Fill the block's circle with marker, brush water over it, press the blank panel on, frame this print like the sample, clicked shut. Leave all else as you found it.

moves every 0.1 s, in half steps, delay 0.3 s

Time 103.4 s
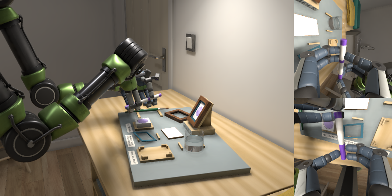C518 R483581477508596527543522412010t500486629i512513631m488513630e424571403 L503576483540542419501411455005t500510626i512488630m488488631e401573502

Rt500512491i500492494m500492494
Rt500520484i500487490m500487490
Rt500521483i500485489m500485489
Rt500518487i500484491
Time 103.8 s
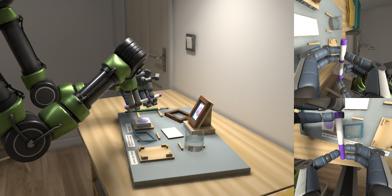C518 R483581477508596527543522412008t500486629i512511631m488511631e424571403 L503576483540542419501411455005t500510626i512488630m488488631e401573502

Rt500516490i500484490m500484490
hold
hold
Rt500508495i500491495m500491495
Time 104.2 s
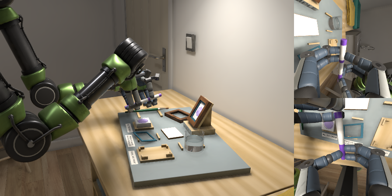C518 R483581477508596527543522412003t500490625i512510630m488511630e424571403 L503576483540542419501411455005t500510626i512488630m488487631e401573502

Rt500500499i500499500m500499500
Rt500498500i500501500m500501500
Rt500497500i500503500m500503500
Rt500497500i500504499m500504499
Rt500497500m500504500
